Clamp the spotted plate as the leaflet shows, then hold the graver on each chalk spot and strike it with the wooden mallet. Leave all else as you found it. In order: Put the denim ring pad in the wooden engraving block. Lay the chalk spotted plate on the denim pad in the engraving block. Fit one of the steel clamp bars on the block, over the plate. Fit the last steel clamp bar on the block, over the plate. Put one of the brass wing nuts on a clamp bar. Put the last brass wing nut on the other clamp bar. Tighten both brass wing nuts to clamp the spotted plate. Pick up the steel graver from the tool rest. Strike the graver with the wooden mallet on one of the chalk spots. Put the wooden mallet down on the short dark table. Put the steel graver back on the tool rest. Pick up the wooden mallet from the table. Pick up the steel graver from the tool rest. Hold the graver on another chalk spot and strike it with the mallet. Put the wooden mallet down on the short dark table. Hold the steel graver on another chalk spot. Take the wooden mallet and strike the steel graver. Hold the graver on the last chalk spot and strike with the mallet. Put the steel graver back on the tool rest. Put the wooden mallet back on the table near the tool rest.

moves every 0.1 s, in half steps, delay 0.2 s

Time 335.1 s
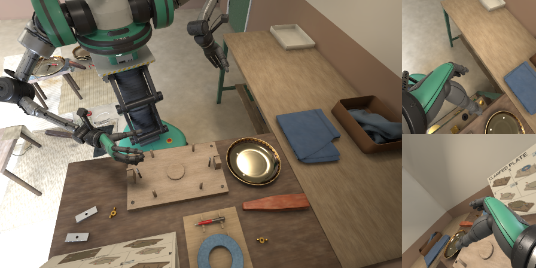C553 R449646352597507524525477406096t515488623i521606624m504606625r487607622l472604602e323637400 L529639450555573460491457410096t515512623i521394624m504394625r487393622l472396602e520565518

hold
B501501502
B505504505
B511509511
B517513517
B523517523
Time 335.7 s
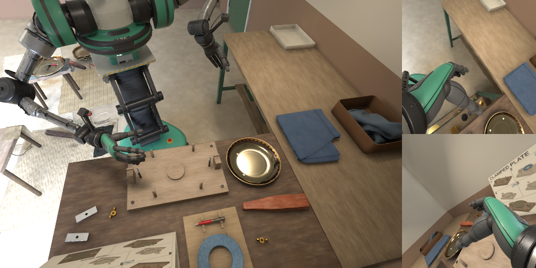C553 R453646352596507525526477406096t515488623i521606624m504606625r487607622l472604602e326637398 L530639451556573461492457410096t515512623i521394624m504394625r487393622l472396602e522565519

B528521528
B532526533
B535529537
B538531541
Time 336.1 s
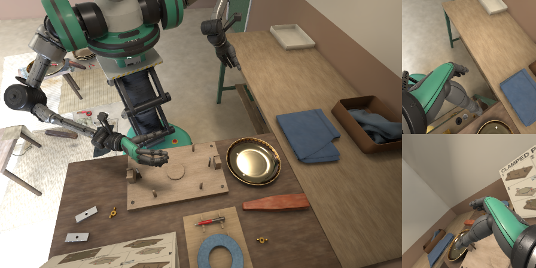C553 R472646351595507532532477408096t515488623i521606624m504606625r487607622l472604602e339637391 L543639454558573464498457410096t515512623i521394624m504394625r487393622l472396602e529565522

B541533543
B543535545
B544536546
B545537548
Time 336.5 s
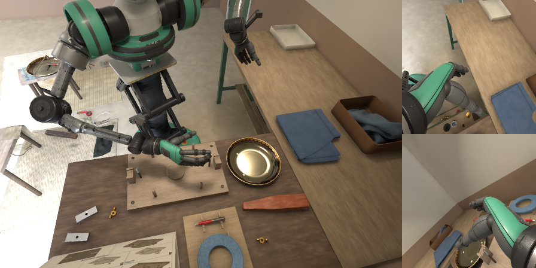C553 R506646353590507542543477413096t515488623i521606624m504606625r487607622l472604602e369637377 L565639464562573471509457410096t515512623i521394624m504394625r487393622l472396602e542565529

B544537547
B543536546
B542534544
B540532542
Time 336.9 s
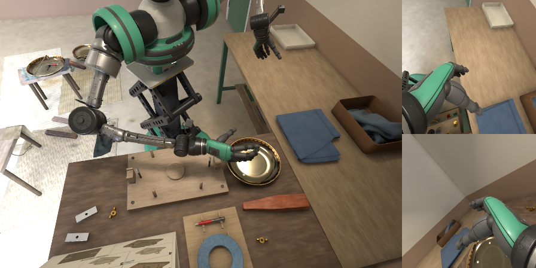C553 R545646360584507554554477419096t515488623i521606624m504606625r487607622l472604602e405637366 L589639478565573480521457412096t515512623i521394624m504394625r487393622l472396602e557565539

B537529538
B532526534
B528523530
B524519525
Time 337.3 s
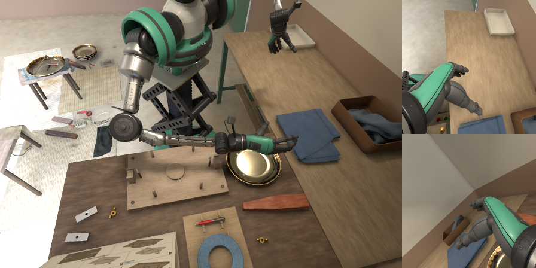C553 R581647371576507564564477427096t515488623i521606624m504606625r487607622l472604602e446637359 L609640493567574488532457415096t515512623i521394624m504394625r487393622l472396602e571565552

B519515519
B514510514
B508506508
hold
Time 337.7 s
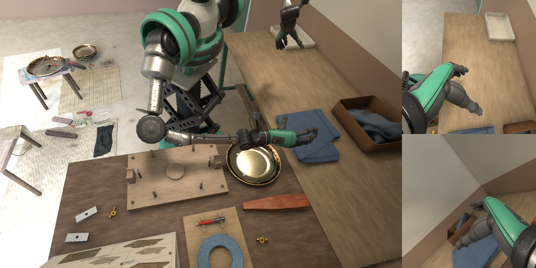C553 R596646378573507568568477430096t515488623i521606624m504606625r487607622l472604602e460637358 L617640501567574492536457417096t515512623i521394624m504394625r487393622l472396602e576565557

hold
hold
hold
hold
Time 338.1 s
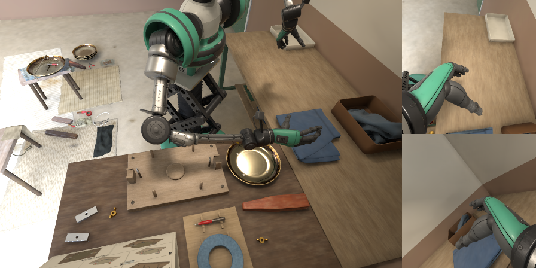C553 R598646378572507569569477431096t515488623i521606624m504606625r487607622l472604602e464637358 L618639503568573492537457418096t515512623i521394624m504394625r487393622l472396602e577565558

hold
hold
hold
hold
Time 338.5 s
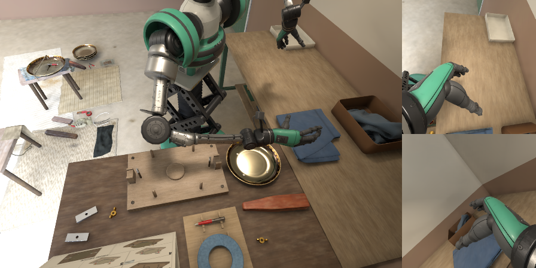C553 R598646378572507569569477431096t515488623i521606624m504606625r487607622l472604602e464637358 L618639503567573492537457418096t515512623i521394624m504394625r487393622l472396602e577565558

Rr500499500
Ri501500500m501500500r500482501l500495503
Ri502500500r501452490l503467506
Rm502500500r502437461l507440489
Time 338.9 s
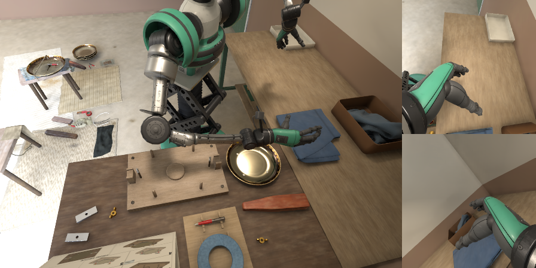C553 R598646378572507569569477431096t515488623i521606624m504606625r487606622l472604602e464637358 L618639503568573492537457418096t515512623i521394624m504394625r487393622l472396602e577565558

Ri502500500r502455449l507442460
Rl502469454
Rr501498480l501494469
Rl500501491
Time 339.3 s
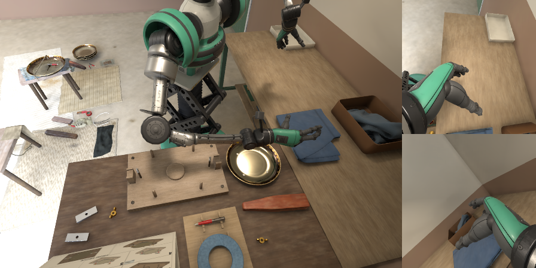C553 R598646378572507569569477431096t515488623i523605624m506606625r489540579l478539581e464637358 L618639503568573492537457418096t515512623i521394624m504394625r487393622l472396602e577565558

Rr500500495l501500496
R500500497497500500500r500500498
R503502489491504502500r500500498
R505506476483508505500
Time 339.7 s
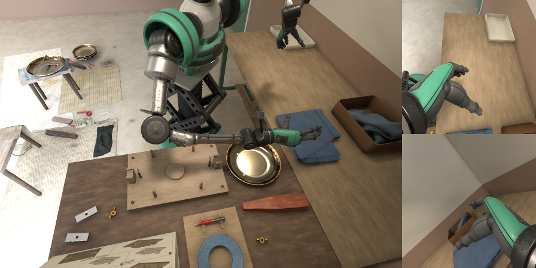C553 R598646378572507569569477431096t515488623i524605624m506606625r490540567l479539561e464637358 L618639503567573492537457418096t515512623i521394624m504394625r487393622l472396602e577565558

R506510462473512509500
R505514446464514511500
R503518429454516515500
R498522415447518519500
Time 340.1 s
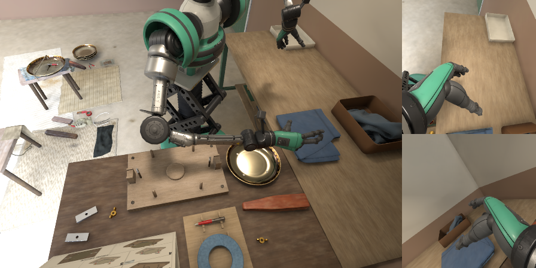C553 R599648372575520563565470431096t515488623i524605624m506606625r490540566l479539560e464638358 L618639503567573492537457418096t515512623i521394624m504394625r487393622l472396602e577565558

R488526402441518525500e490510510
R476530391439518532500e488516514
R461534384436514537500e487516515
R445534376436510543500e487514512
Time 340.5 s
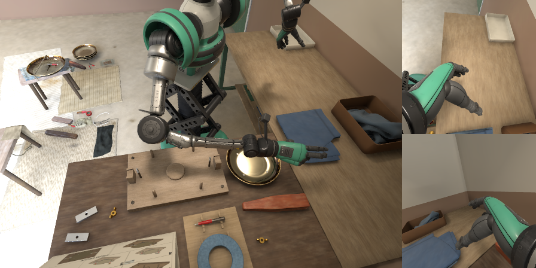C553 R598654354576551540563454437096t515488623i524605624m506606625r490540566l479539560e462639359 L618639502567573492537457418096t515512623i521394624m504394625r487393622l472396602e577565558

R428536378439506546500e485512514
R413538382443500550500e482512513
R400536388447496552500e482510513
R389532398454490553500e484510512
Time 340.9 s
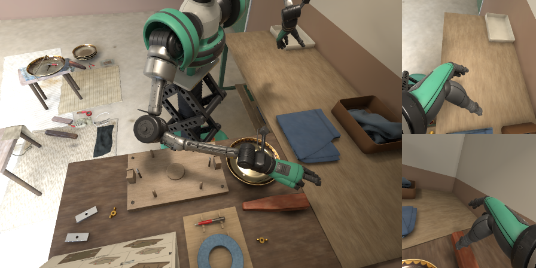C553 R585663328558582506574451454096t515488623i524605624m506606625r490540566l479539560e459641361 L618639502567573492537457418096t515512623i521394624m504394625r487393622l472396602e577565558

R383528412461486552500e484508512
R383526426468484548500e483508511
R388522440474482543500e483506511
R396518452481480539500e486506508
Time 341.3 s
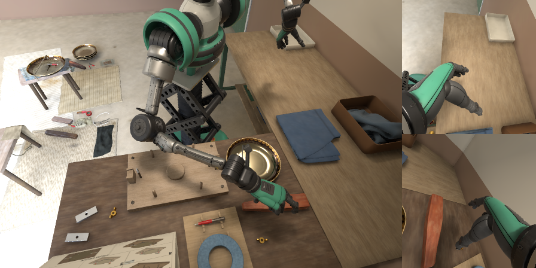C553 R561670307526595482591470472096t515488623i524605624m506606625r490540566l479539560e456643364 L618639502567573492537457418096t515512623i521394624m504394625r487393622l472396602e577565558

R407512464486480535500e488502508
R422512474490482528500e490502507
R440506482492486521500e491500505
R458506490497490514500e494502503
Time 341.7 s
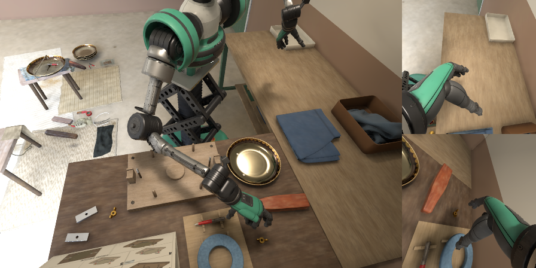C553 R539674297504596472599492488096t515488623i524605624m506606625r490540566l479539560e452644366 L618639502567573492537457418096t515512623i521394624m504394625r487393622l472396602e577566558

R478502493e497500500
R493500498500498503500
R499498499499500501500
hold
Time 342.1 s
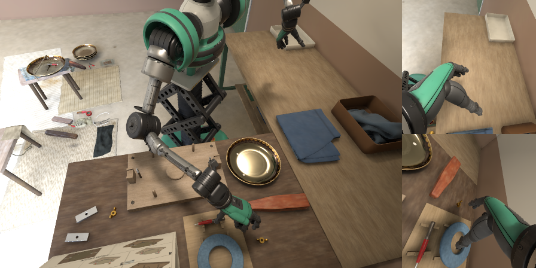C553 R531675295499595470600500494096t515488623i524605624m506606625r490540566l479539560e451645367 L618639503567573492537457418096t515512623i521394624m504394625r487393622l472396602e577565558

hold
R507516469t500504501i500493501m500496500
R512532437t500509501i500488501m500491500
R517540419t500511501i500486501m500488500
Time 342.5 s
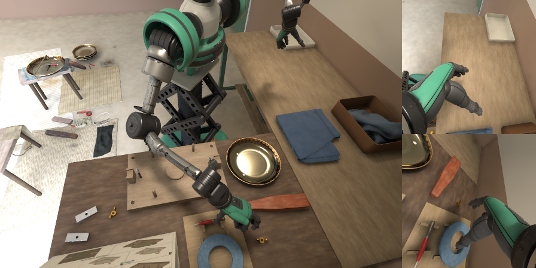C553 R532676293498595469600500494096t515488623i524604625m506606625r490540566l479539560e452644366 L618639503568573492537457418096t515512623i521394624m504394625r487393622l472396602e577565558

R519540417t500513500i500488500m500488500
R519540420t500512500i500489500m500488500
R516538426t500513500i500491500m500488500
R510524452t500507500i500496500m500495500
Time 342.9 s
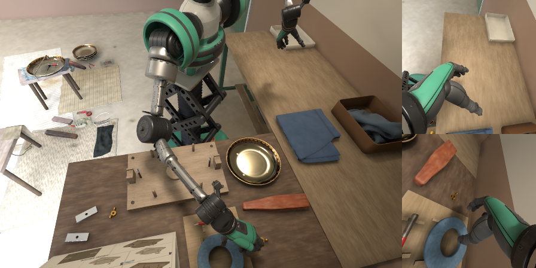C553 R535683279498595470600500494074t515502624i524588626m506593625r490540566l479539560e462641361 L618639502567573492537457418096t515512623i521394624m504394625r487393622l472396602e577565558

Rt500505500i500498500m500495500
Rt500503500i500498500m500499500
Rt500509499i500495499m500495499r500500498l500501498
Rt500501500i500499500m500499500r500500501l500501500
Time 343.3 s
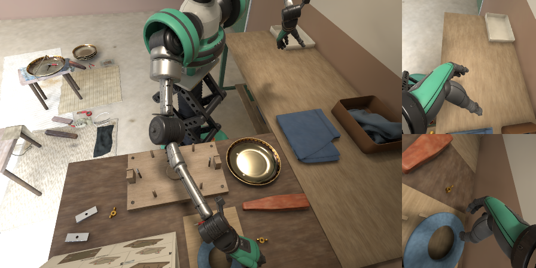C553 R537687271498595470600500494057t515511624i524582626m506584625r490540566l479539560e473636357 L618639502567573492537457418096t515512623i521394624m504394625r487393622l472396602e577565558

Ri500501500m500499500r500500501
R501516501r500500501l500500501
R501544507t500498500
R501560510
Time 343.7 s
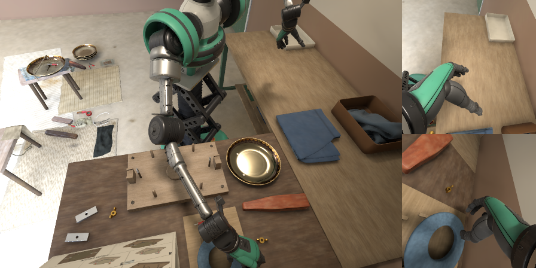C553 R536688271498595469600500494053t515513624i524581625m506582625r490540566l479539560e473637357 L618639502567573492537457418096t515512623i521394624m504394625r487393622l472396602e577565558

R500556506
R500538500
hold
hold
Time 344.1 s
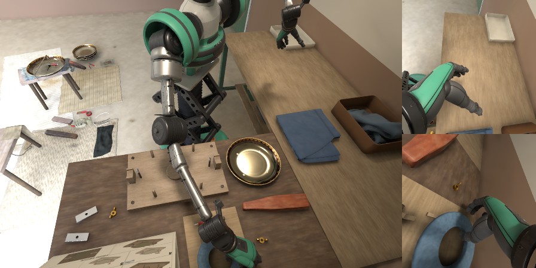C553 R537698272498595469600500494054t515513624i524581625m506582625r490540566l478539560e475638358 L618639502567573492537457418096t515512623i521394624m504394625r487393622l472396602e577565558

hold
R499500501t500505500i500495500m500495500
hold
Rt500505500i500495500m500495500
Rt500504500i500495500m500495500
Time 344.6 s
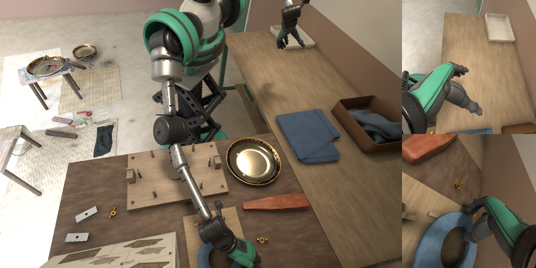C553 R537700272498595469600500494050t515514624i524579625m506579625r490540566l478539560e476639358 L618639503567573492537457418096t515512623i521394624m504394625r487393622l472396602e577565558

Rt500504500i500495500m500495500
Ri500495500m500495500
Rt500504500i500495500m500495500
Rt500504500i500495500m500495500
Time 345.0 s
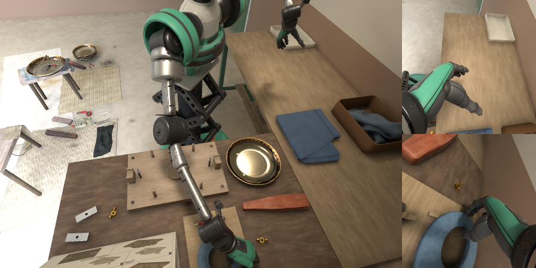C553 R537700272498595469600500494038t515520624i524572625m506573625r490540566l478539560e476639358 L618639503567573492537457418096t515512623i521394624m504394625r487393622l472396602e577565558

Rt500504500i500495500m500495500
Rt500499500i500499500m500495500
Rt500507499i499496499m500497499r500500499l501500499
Rt501517497i499493498m500495498r500500497l501500497
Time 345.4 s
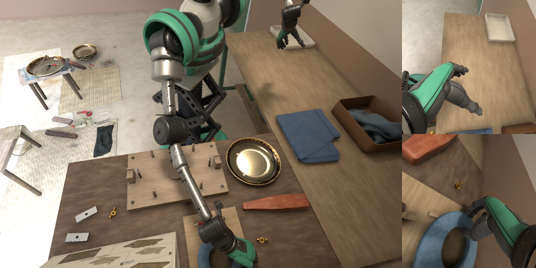C553 R537699272498595469600500494032t515521625i524568626m506568626r490540566l478539560e476639358 L618639503567573492537457418096t515512623i521394624m504394625r487393622l472396602e577565558

Rt502524494i499490497m500492496
Rr500500497
R500490500t502523494i498488497m500489496r500500497l500500498
R500470500l501500498
R500444500r500500497l501501498
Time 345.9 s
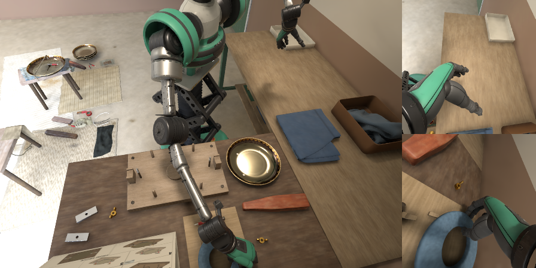C553 R537700272498595469600500494029t515524624i524568625m506567625r490540563l479539557e476639358 L618639502567573492537457418096t515512623i521394624m504394625r487393622l472396602e577565558

R500418500m500490497r500500497l500501498
R500422500
R500456500r500501497l500500498
R500488500
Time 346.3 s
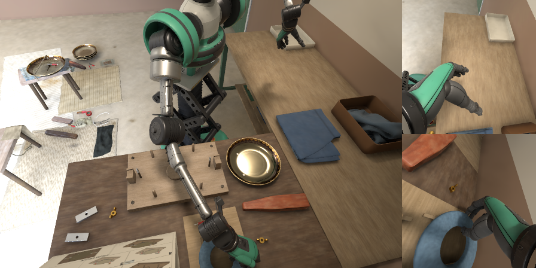C553 R537687272498595469600500494029t516523625i523567625m506566625r490540559l479540554e471637357 L618639502567573492537457418096t515512623i521394624m504394625r487393622l472396602e577565558

Rt500523494l500501498
hold
R488486522500498500500r499501499
R468464562500494500500
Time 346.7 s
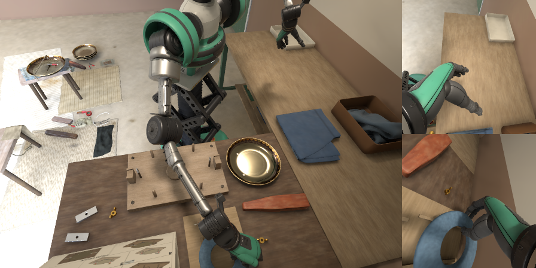C553 R537685272498595469600500494029t516523625i523567625m507566625r490541557l478541552e471637357 L618639502567573492537457418096t515512623i521394624m504394625r487393622l472396602e577565558

R447452596499488501500
R439452611501482501500i499489497r500502499e386522548
R439460614501480501500e402520556
R439466614503480500500
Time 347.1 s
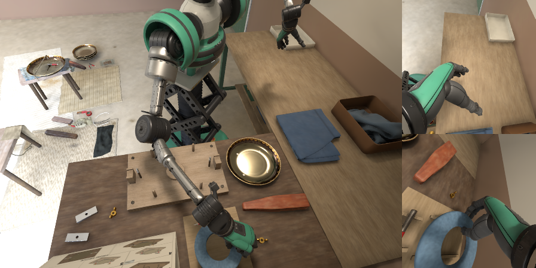C553 R530678285500595468600500500028t515523625i523567625m507566625r490541556l478541551e452642364 L618639502567573492537457418096t515512623i521394624m504394625r487393622l472396602e577565558

R439472614501480501500
R437478615501478501500
R436484616503478503500
R433488616503478503500
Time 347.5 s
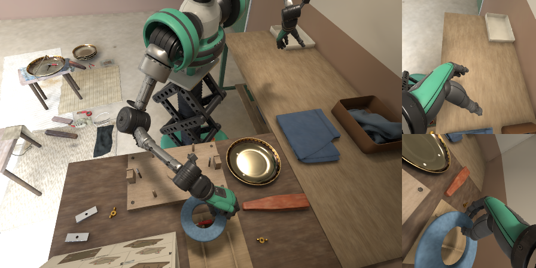C553 R518671308505595468599500514028t515523625i524567625m507566625r490543556l478541551e435646378 L618639502567573492537457418096t515512623i521394624m504394625r487393622l472396602e577565558

R433496616501478501500
R436504616503476500500
R437516615503476500500
R438530612501476501500
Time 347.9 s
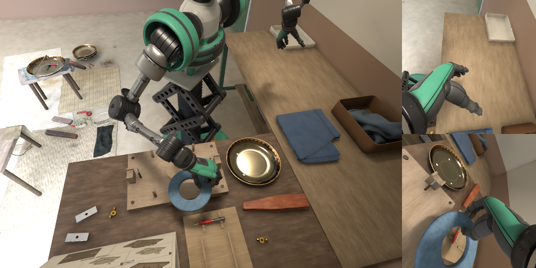C553 R506670328509595469596500527028t515523625i524567625m507566625r490543556l478541551e426648392 L618639502567573492537457418096t515512623i521394624m504394625r487393622l472396602e577565558

R444554598501480501500
R457584578503486503500
R473582550
R486546524501496501500
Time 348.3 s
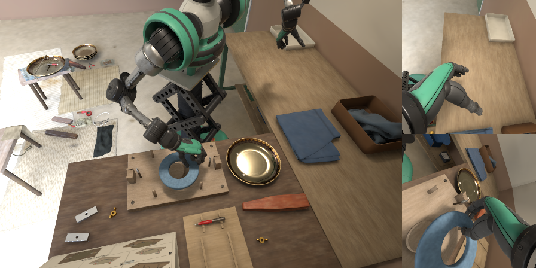C553 R494676350513595471591500542028t515523625i524567625m507566625r490543556l478541551e419646416 L618639503567573492537457418096t515512623i521394624m504394625r487393622l472396602e577565558

hold
hold
hold
R497516503514502509500e504508478
